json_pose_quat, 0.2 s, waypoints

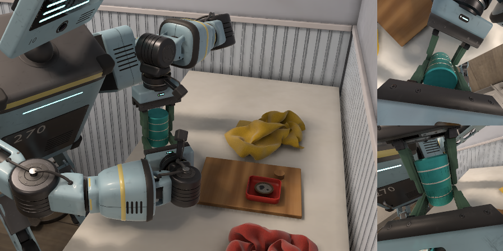R 402 154 134, -91 42 -1, 42 91 0, 55. L 404 153 166, -1 -1 -100, -27 -96 1, 55. Base. Camera 1110 -457 719, -60 62 -50, 71 70 1
{"right": {"position": [0.402, 0.154, 0.134], "rotation": [0.688, -0.153, -0.693, -0.154], "gripper": 0.055}, "left": {"position": [0.404, 0.153, 0.166], "rotation": [0.006, 0.991, -0.135, -0.004], "gripper": 0.055}, "base": [0.000, 0.000, 0.000]}

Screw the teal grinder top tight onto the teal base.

{"right": {"position": [0.402, 0.154, 0.135], "rotation": [0.692, -0.133, -0.697, -0.134], "gripper": 0.044}, "left": {"position": [0.406, 0.154, 0.167], "rotation": [0.007, 0.963, -0.268, -0.003], "gripper": 0.061}}
